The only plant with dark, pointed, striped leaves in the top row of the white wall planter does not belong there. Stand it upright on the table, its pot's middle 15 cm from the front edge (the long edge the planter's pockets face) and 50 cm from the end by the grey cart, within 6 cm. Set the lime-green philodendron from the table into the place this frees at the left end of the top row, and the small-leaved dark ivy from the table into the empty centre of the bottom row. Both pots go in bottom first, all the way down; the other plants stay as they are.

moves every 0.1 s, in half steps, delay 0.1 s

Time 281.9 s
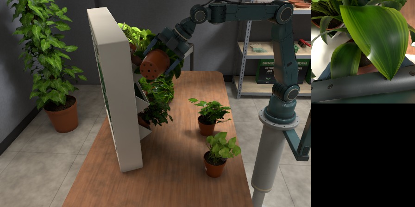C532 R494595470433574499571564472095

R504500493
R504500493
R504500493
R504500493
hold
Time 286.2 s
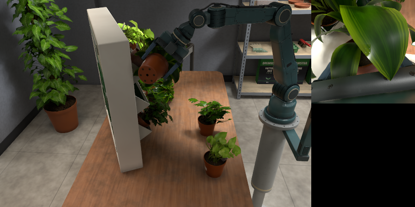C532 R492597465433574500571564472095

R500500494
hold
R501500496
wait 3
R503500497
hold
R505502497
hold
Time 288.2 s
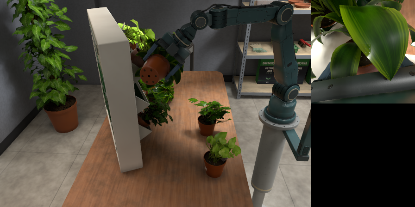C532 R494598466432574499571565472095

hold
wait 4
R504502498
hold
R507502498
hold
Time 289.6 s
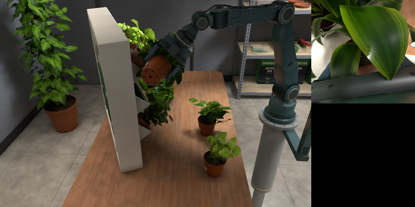C532 R495599466433574499571565472095

R507502498
hold
R507500498
hold
R505500497
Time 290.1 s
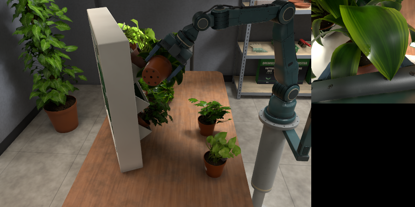C532 R495599466433574499571565472095

hold
hold
hold
hold
hold
hold
hold
hold
hold
hold
R504500495
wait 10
R504498495
hold
hold
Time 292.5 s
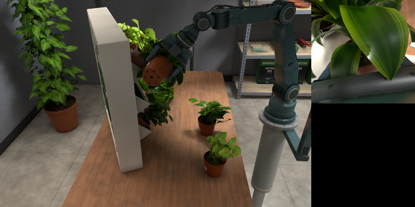C532 R496599466432574499571565472095

hold
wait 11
R504500495
hold
hold
hold
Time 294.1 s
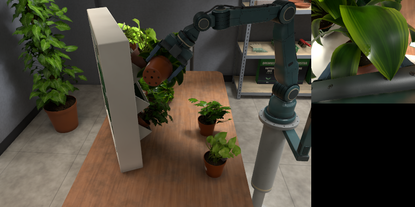C532 R496599466433574499571565472095

hold
hold
hold
hold
hold
hold
R504500495
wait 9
R504500495
hold
hold
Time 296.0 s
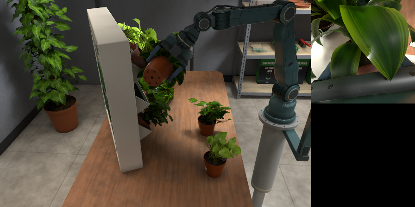C532 R496599465432574499571565472095

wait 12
R503500497
hold
hold
hold
hold
R503500497
hold
hold
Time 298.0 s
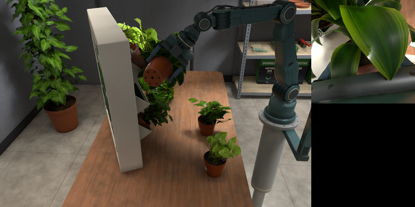C532 R496600465433574499571565472095

R503498497
hold
R501500496
R501500496
hold
hold
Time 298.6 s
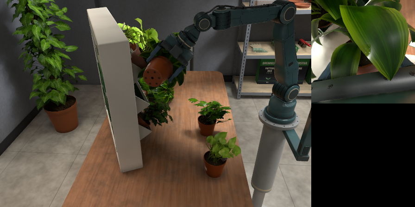C532 R496600465433574499571565472095

hold
R503498497
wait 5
R503500497
hold
R504500498
hold
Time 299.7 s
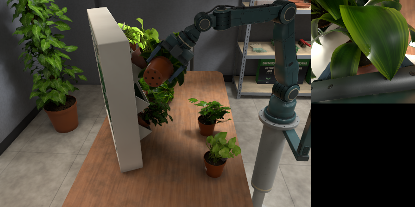C532 R497600464433574499571565472095

R503502500
hold
R503502500
R503502500
hold
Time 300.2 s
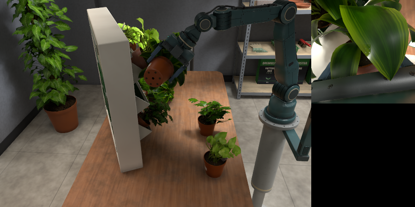C532 R497600465433574499571565472095

R503502500
hold
R503500500
R503500500
hold
R503500500
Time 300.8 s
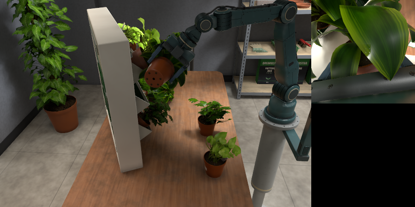C532 R497601465433574499571564472095

R503500500
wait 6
R503500500
hold
R503500500
R503500500
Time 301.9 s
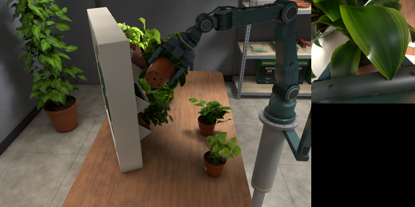C532 R498601465433574499571564472095

R503502500
hold
R503500500
R503500500
hold
R503500500
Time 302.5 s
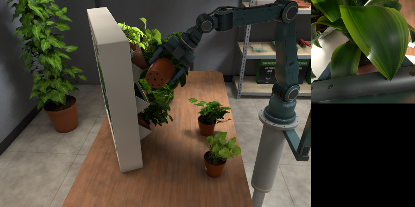C532 R498601465433574499571564472095

hold
R502500501
R502502501
hold
hold
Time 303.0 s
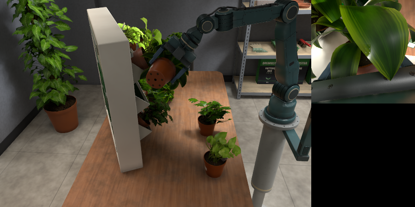C532 R499602465433574499571564472095

hold
hold
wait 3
R503500500
hold
R503500500
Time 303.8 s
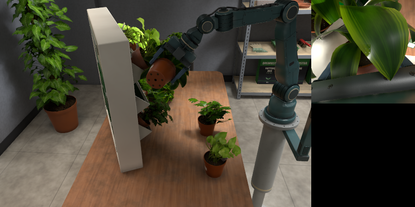C532 R499602465433574499571564472095

hold
R502500501
hold
R502500501
hold
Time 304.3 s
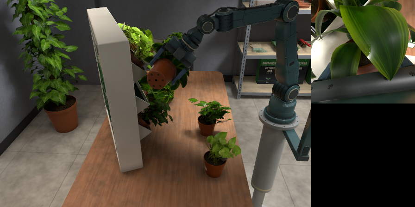C532 R499602465433574499571564472095

R503500500
R503500500
hold
R502500501
hold
R502500501
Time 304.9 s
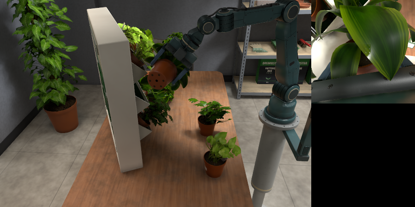C532 R500603465433574499571564472095

hold
R502500501
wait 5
R506498500
R512496502
R520494504
R529492506
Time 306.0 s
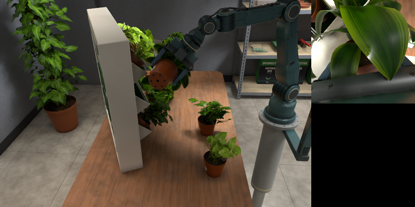C532 R501603466433574499571564472095

R536492507
R539492506
R542492506
R542492506
R536492507
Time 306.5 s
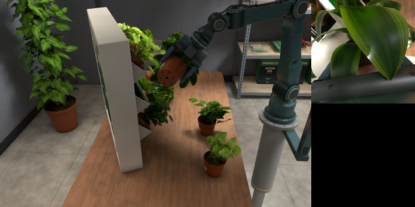C532 R510601467433574499571564472095

R532492506
R525494505
R517496504
hold
hold
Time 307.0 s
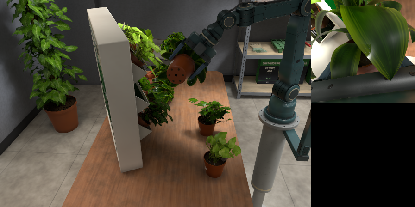C532 R517600469433574499571564472095

hold
R506500505
R513498513501502498500
R521496525502504501500
R530496536502506501500
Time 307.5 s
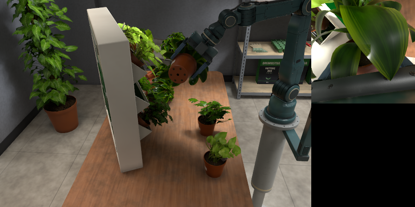C532 R519600470433575500572564472095

R543498549502508501500
R549498560503510500500
R547504568506512500500
R541512576507514498500
R529520584508518496500
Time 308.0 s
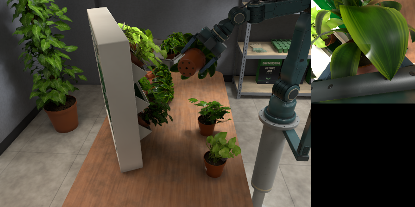C532 R530600485433574507569565467095

R518524591512522495500
R509532599515524492500
R506536602516526490500
R504538605517526489500
R507538607519528487500
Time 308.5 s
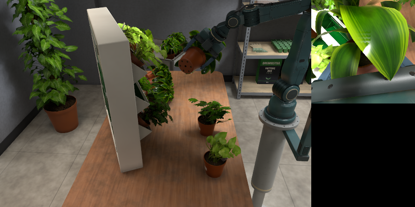C532 R533608509442576528566565461095

R511538606517528486500
R514538605516528484500
R515538604517526483500
R518536603517526483500
R522536605515526482500
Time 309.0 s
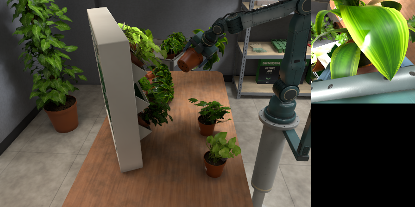C532 R537619539464577553564561454095

R523536603515526482500
R526536600515526479500
R530536601515526479500
R533536601514526477500
R536538598514526477500
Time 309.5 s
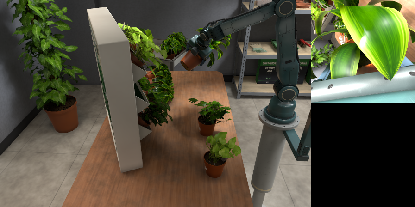C532 R543628563489574566564557448095

R535540589512524476500
R536544582511520475500
R536550569507518472500
R535558558506514471500
R532566543504510467500
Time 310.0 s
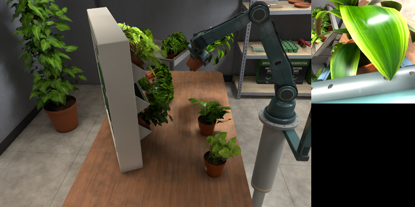C532 R553640584519567572565547440095

R531574531503508466500
R530576523503506466500
R530578520502504463500
R531578519501504462500
R531578519500504463500
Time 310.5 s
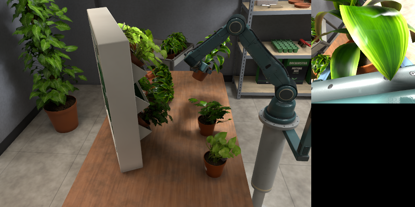C532 R561660592542556572573526437095

R531576516500504466500
R530576514500504469500
R527574512499502473500
R521570510500502479500
R512564505500500487500
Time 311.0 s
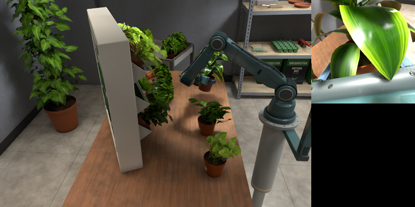C532 R568679596558542570575505434095

R507560501501500493500
R503556500
R503554500
R500546500
R500538500
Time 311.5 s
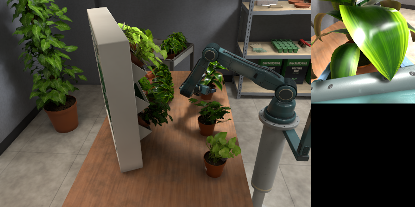C532 R570694596560539570575502434095

R500524500
R500514500
R500508500
hold
hold
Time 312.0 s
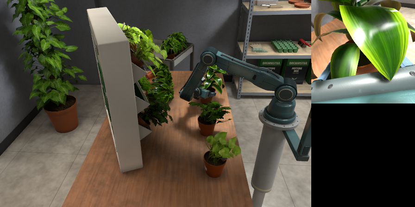C532 R570700596560539570575502434095

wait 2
R500502500
R501506498
R501510498
R501510498
R502510501
R502510501
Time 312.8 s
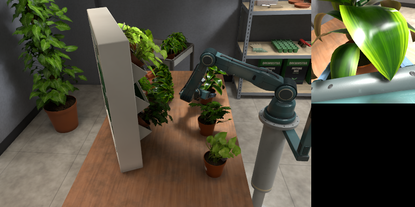C532 R570701596560539570575502434095

R502510501502502501500
R500500500500500500500
hold
R500498500
hold
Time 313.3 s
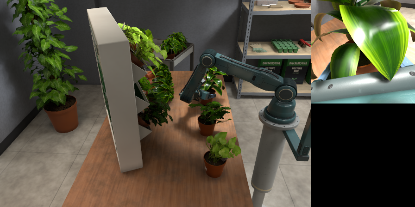C532 R570702596560539570575502434095

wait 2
R500500500
R500502500502500501515
hold
R500502500500500500500
hold
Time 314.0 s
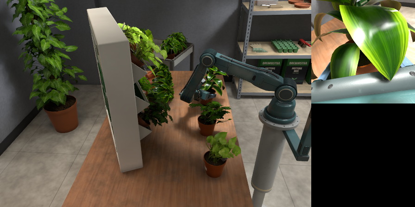C532 R570702596560539570575503434109

hold
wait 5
R498502499
R495502496
R492504491
R486504483
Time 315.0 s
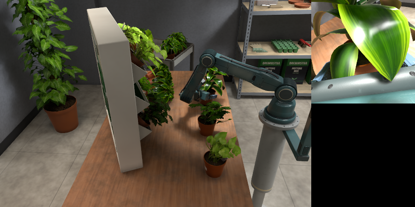C532 R570703596560539570575503434110

R479506475
R473508470
R470510467
R467508465
R467504462
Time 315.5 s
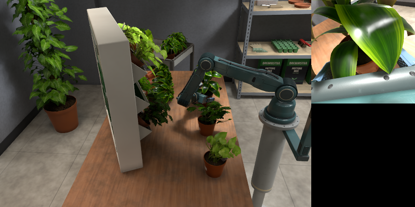C532 R564705589560539570575503434110

R465502460
R467502462
R476502469
R484500482
R494500492
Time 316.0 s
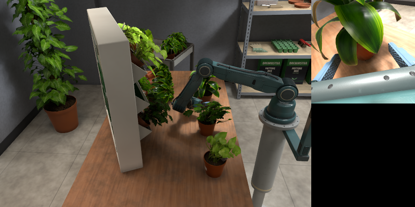C532 R556705580560539570575503434110

hold
hold
hold
hold
hold
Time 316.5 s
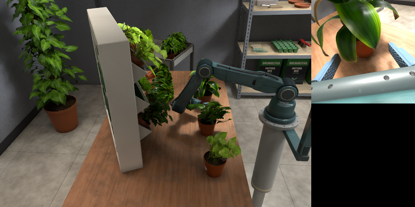C532 R556705579560539570575503434110

hold
hold
hold
hold
hold
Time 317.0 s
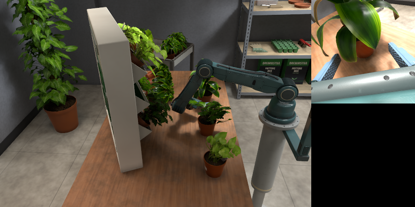C532 R556705579560539570575503434110

hold
R494498498496500505500
R490498494489500509500
R481498489482500516500
R473498483475500524500
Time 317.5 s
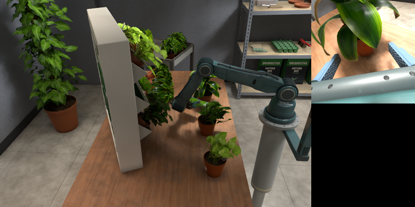C532 R554705578559543569575503434110

R462492474466500531500
R454482464458500538500
R455464460461498538500
R458444460468496536500
R467420467480494530500
